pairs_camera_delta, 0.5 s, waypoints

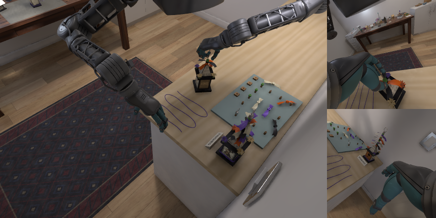R -48 33 733, -1 62 78, 90 34 -26, 96, tips 15 -12 123, 21 106 124, 4 106 125, -13 107 122. L 211 -248 972, 9 45 89, 90 34 -26, 28, tips 14 -25 125, 24 -68 126, 6 -68 125, -10 -40 66. Base. Camera 1612, 1 -62 -79

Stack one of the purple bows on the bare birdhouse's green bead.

R: position x=+0 y=+0 z=+0 thumb thumb_x=+0 thumb_y=+0 thumb_z=+0 ring ring_x=+0 ring_y=+0 ring_z=+0 | L: position x=+6 y=-41 z=-79 rotation rx=+1.0 ry=-2.8 rz=-3.0 thumb thumb_x=+0 thumb_y=+0 thumb_z=+0 index index_x=+0 index_y=+0 index_z=+0 middle middle_x=+0 middle_y=-1 middle_z=+0 ring ring_x=+0 ring_y=+0 ring_z=+0 | base forward=+0 left=+0 turn_left=+0.0
